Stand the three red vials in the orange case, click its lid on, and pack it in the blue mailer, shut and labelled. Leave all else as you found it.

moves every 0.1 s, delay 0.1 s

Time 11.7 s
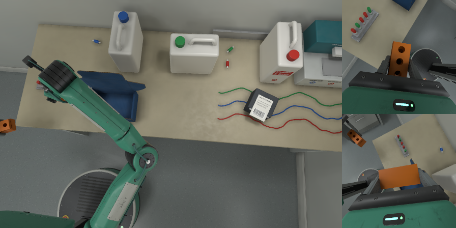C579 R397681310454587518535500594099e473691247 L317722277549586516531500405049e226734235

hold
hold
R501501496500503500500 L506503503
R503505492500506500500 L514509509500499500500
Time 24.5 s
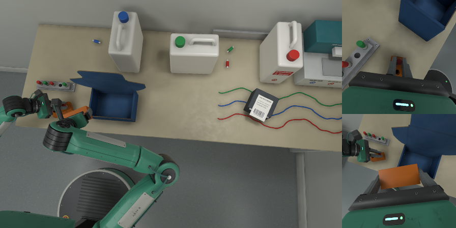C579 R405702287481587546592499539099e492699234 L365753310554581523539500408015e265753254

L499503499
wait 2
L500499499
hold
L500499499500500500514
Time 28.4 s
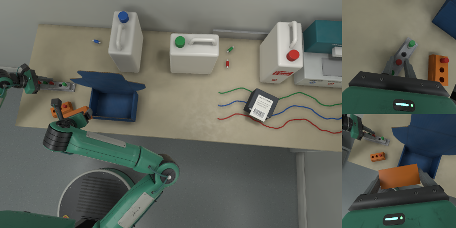C579 R405702287481587546592499539099e492699234 L345754340554581522538500408029e263745258

hold
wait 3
L500493499
L500486499
L500482499
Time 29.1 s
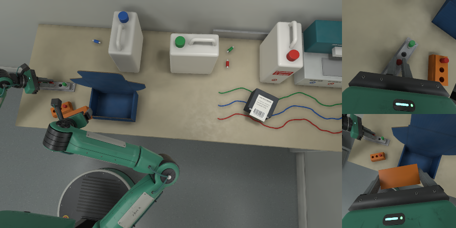C579 R405702287481587546592499539099e492699234 L345753340554581522538500408015e263745258

L500480499
L500474499
L500471495
L502477482
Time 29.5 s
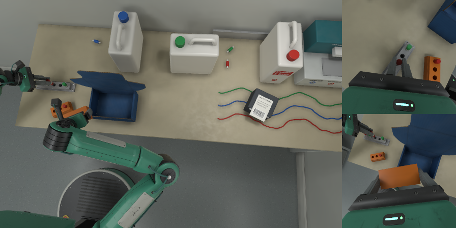C579 R405702287481587546592499539099e492699234 L345745340554581522538500408015e264741261

L505488469
L507498458e489513488
L507504453499500500500e488516486
L507506452e488516485
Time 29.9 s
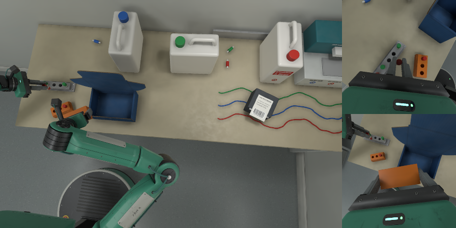C579 R405702287481587546592500539099e492699234 L347739329554581523539501408015e260741258

L507506454
L506505460500500501500
L505504468
L504503478499500500500
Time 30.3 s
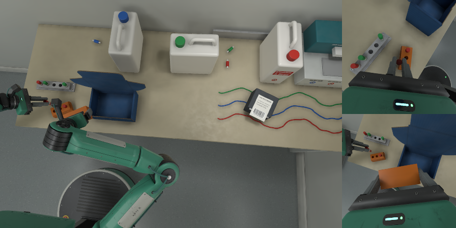C579 R405702287481587546592500539099e492699234 L349742310553582523539501408015e254747252

L502502486
L501501492
hold
hold
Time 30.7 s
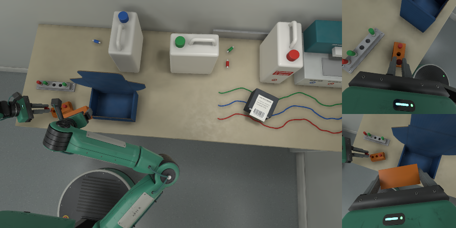C579 R405702287481587546592499539099e492699234 L350743303553582522539500408015e253748250

hold
hold
L507500502
L514501505
L517502507
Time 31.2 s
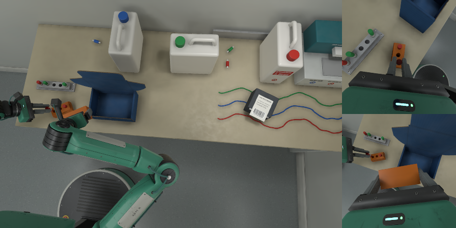C579 R405702287481587546592499539099e492699234 L352744304553582522539500408015e254748251

L515503507
L511504504
L506505502
L503503500
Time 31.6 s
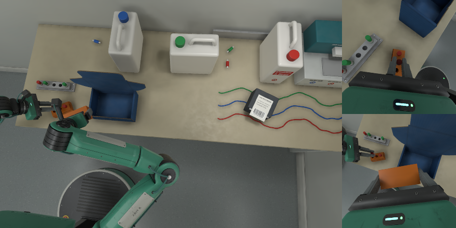C579 R405702287481587546592499539099e492699234 L357746307553582522539500408015e259749254

hold
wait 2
L500500499
L500503499
L499505499
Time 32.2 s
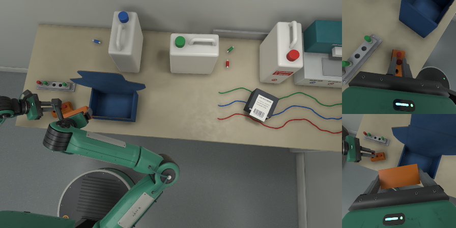C579 R405702287481587546592499539099e492699234 L358746307553582522539500408015e260749254

L499505500
L500505499
L500505499
L500505499
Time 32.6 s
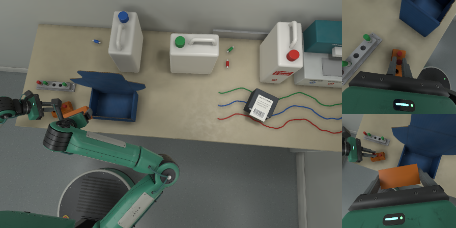C579 R405702287481587546592499539099e492699234 L358749307553582522539500408015e259750253

L500505499
L500505499
L499504499
L500504499
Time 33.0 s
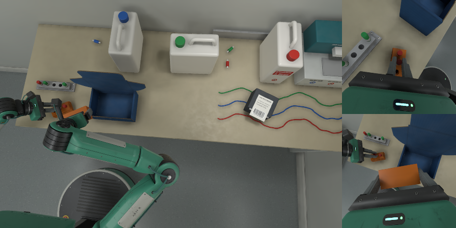C579 R405702287481587546592499539099e492699234 L358751307553582522539500408015e259752252

L500505499
L500505499
L500504499
L500503499
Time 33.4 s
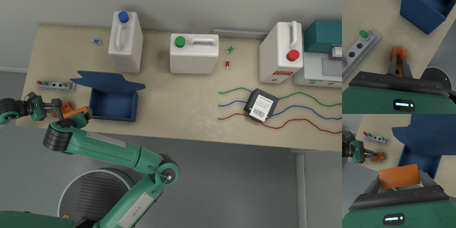C579 R405702287481587546592499539099e492699234 L358754307553582522539500408015e258753251

L500502499
hold
hold
L499500499500500500514
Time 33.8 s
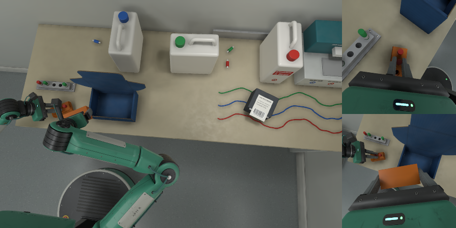C579 R405702287481587546592499539099e492699234 L358755307553582522539500408015e258753251

hold
hold
hold
L500498499
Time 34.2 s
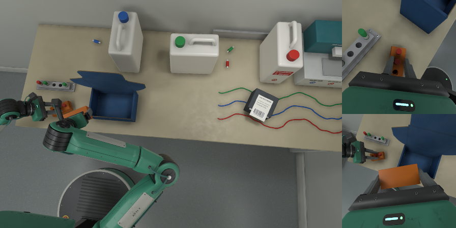C579 R405702287481587546592499539099e492699234 L358755307553582522539500408029e258753250

L500491499
L500481500
L496472504e505490510
L490470510
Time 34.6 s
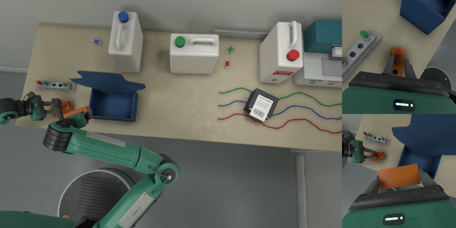C579 R405702287481587546592499539099e492699234 L358751307553582522539500408029e258751252

L480479521
L471489531501500500500
L466497536
L464498538
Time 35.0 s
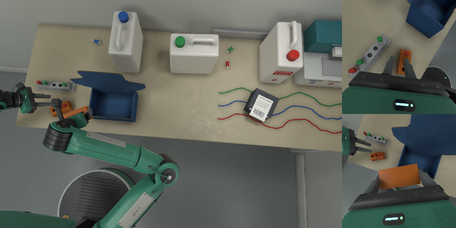C579 R405702287481587546592500539099e492699234 L350743316553582522539500408029e257746255

L465499537
L466500536
L470500531
L476499525
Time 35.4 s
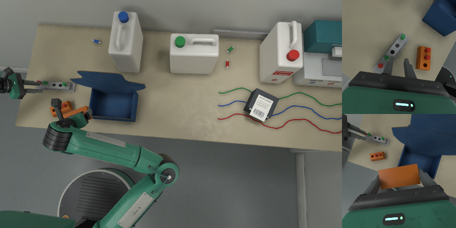C579 R405702287481587546592499539099e492699234 L336743332553582522539500408029e254742255

L484499517
L490499510
L495499504
hold
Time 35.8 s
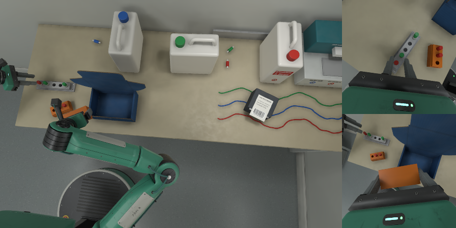C579 R405702287481587546592499539099e492699234 L328743341553582522539500408029e254739257

hold
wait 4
L501499499
hold
hold
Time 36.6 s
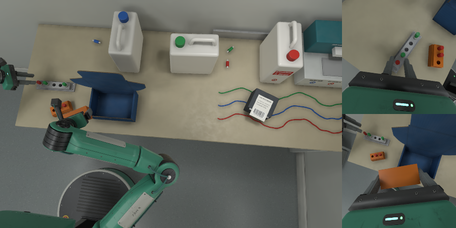C579 R405702287481587546592499539099e492699234 L328743341553582523539500408029e254739257

hold
L501507499
L501515500
L501520500
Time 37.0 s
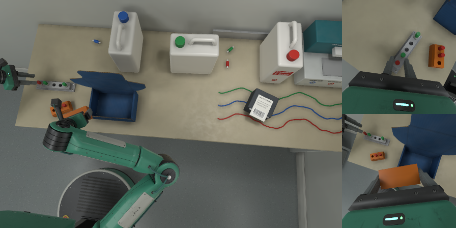C579 R405702287481587546592499539099e492699234 L328745341553582523539500408029e254739256

L500519499
L500516498e504510497
L500512498
L501506499
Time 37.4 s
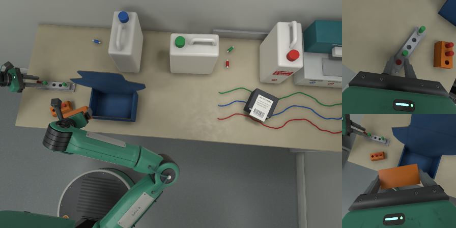C579 R405702287481587546592499539099e492699234 L328753341553582522539500408029e254743254

hold
hold
L500499499500500500480
hold
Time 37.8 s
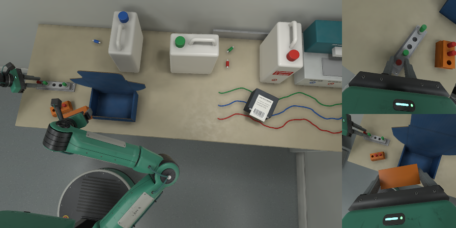C579 R405702287481587546592499539099e492699234 L328754341553582523539500408028e255744254

hold
hold
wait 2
L500492499
L500485499
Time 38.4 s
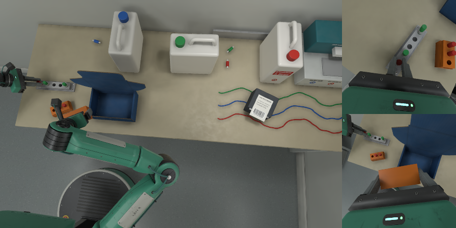C579 R405702287481587546592499539099e492699234 L328754341553582523539500408015e255744254

L500480499
L500477499
L501471497
L503469491
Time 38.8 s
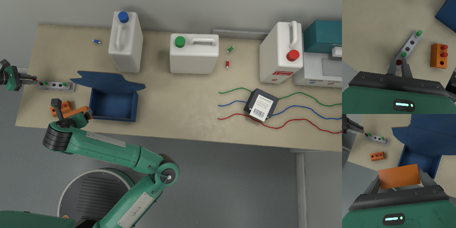C579 R405702287481587546592499539099e492699234 L328746341553582523539500408015e255741256

L509479477
L514493462
L518503453
L519506450e491517485
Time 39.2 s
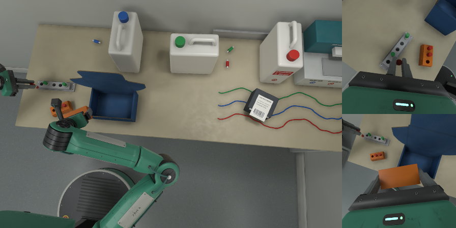C579 R405702287481587546592500539099e492699234 L332739330553582523540501408015e252739255

L519507450e494517486
L519506451
L516505458
L513505465
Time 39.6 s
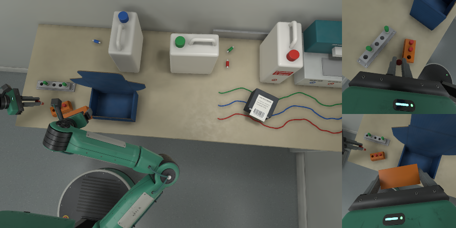C579 R405702287481587546592500539099e492699234 L340742310553582523540501408015e248746249

L509503475
L506502484
L503500492
hold
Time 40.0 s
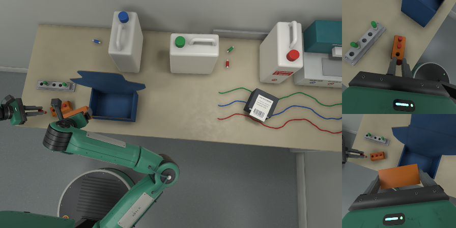C579 R405702287481587546592499539099e492699234 L343744300553582523539500408015e246748246

hold
hold
hold
L506500503
L512501508
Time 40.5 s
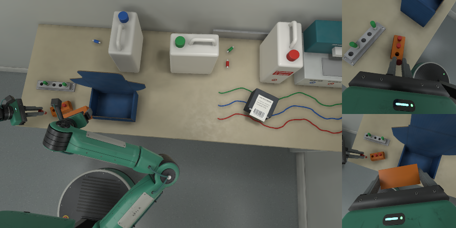C579 R405702287481587546592499539099e492699234 L343743301553582523539500408015e246748246

L515502510
L514503509
L511504505
L506505502
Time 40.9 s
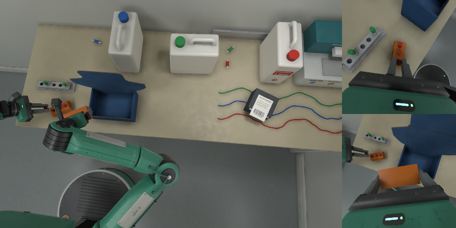C579 R405702287481587546592499539099e492699234 L349745305553582523539500408015e252749249

L503503501
L501501500
hold
hold
hold
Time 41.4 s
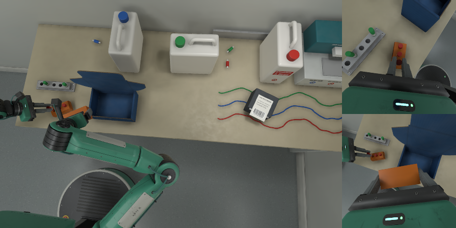C579 R405702287481587546592499539099e492699234 L350746305553582523539500408015e253749250

L500501498
L499504498
L499505499
L500505499
L500505499
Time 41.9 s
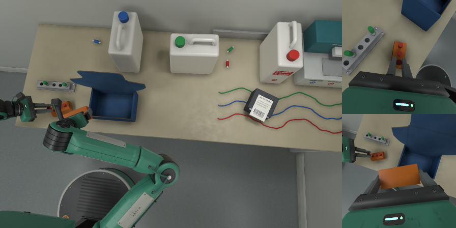C579 R405702287481587546592499539099e492699234 L350748305553581523539500408015e252750249

L500505499
L500505499
L500505499
L500505499
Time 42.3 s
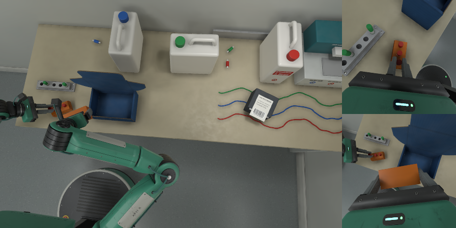C579 R405702287481587546592499539099e492699234 L350750305553582523539500408015e252751248

L500505499
L500505499
L500505499
L500504499
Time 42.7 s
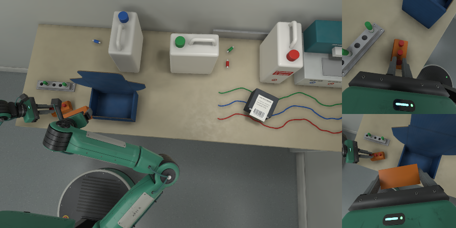C579 R405702287481587546592499539099e492699234 L350753305553582523539500408015e252752247

L500503499
L500502499
hold
hold
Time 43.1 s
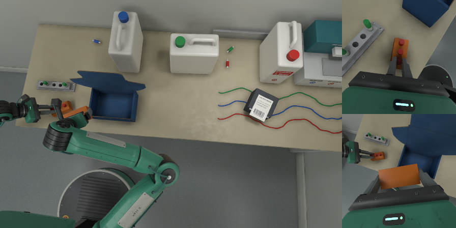C579 R405702287481587546592499539099e492699234 L350755305553582523539500408015e252753246

hold
R493506499 L500499499500500500514
R485514500 L500497499
R475525501 L499489499
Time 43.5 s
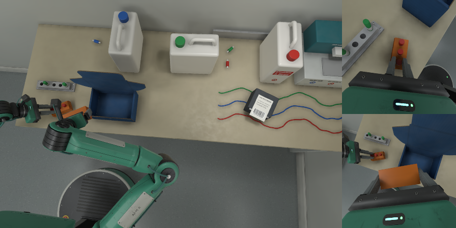C579 R404704287481587546592500539099e492700235 L350755305553582523539500408028e252753246

R468532502 L499479499
R464537502500500501500 L495469500
R462539502 L489463502500499501500e502484512
R462539502 L477462504499498502500
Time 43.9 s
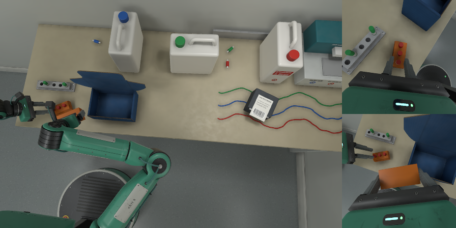C579 R390718289481587546592500539099e484705241 L349745305553582523539500408029e252749249

R461539502 L467464507498497503500
R462538502 L460466509498497504500
R463537502 L459467508498497504500
R468532501 L463471507499497503500
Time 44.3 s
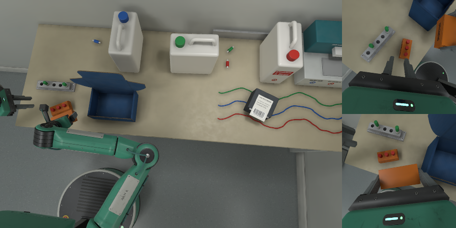C579 R373735291481587546592500539099e473714247 L334731309548585523543500410029e248740252

R474526501 L469476506499497502500
R482519500 L479483504499498502500
R489512500 L487488502
R496505499 L495494500
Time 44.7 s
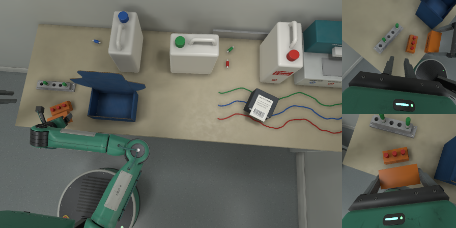C579 R363746292481587546592500539099e463720251 L322722312545586523546500411029e242733251

hold
hold
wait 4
R502498499
L502499499
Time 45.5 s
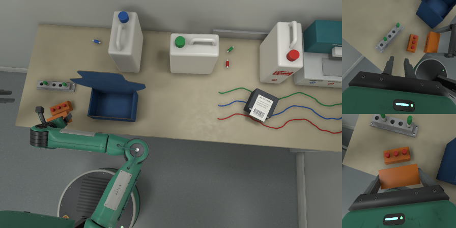C579 R362747292480587546592500539099e462721251 L321721312544586523546500411029e242732251

hold
hold
hold
R497499507
R492499516
